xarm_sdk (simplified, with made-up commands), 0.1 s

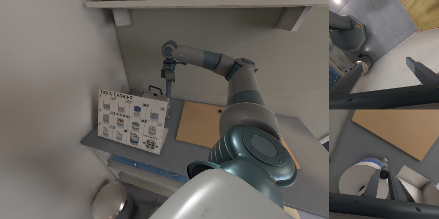R 513 -490 1068, 1 0 -100, -77 64 -1, 24. L 198 554 1193, 0 0 -100, 0 100 0, 128. Base. Head -45 41. Camera 112 -59 1459, 53 -53 -66, -70 -71 0
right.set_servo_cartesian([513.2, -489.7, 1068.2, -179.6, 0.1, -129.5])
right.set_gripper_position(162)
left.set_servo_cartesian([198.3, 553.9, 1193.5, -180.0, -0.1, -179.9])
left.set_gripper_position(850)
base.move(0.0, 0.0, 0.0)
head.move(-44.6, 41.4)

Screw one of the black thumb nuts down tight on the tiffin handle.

right.set_servo_cartesian([513.1, -489.0, 1065.4, -180.1, 0.2, -129.5])
right.set_gripper_position(111)
left.set_servo_cartesian([198.5, 553.8, 1193.5, -180.0, -0.1, -179.9])
base.move(0.1, 0.2, 0.0)
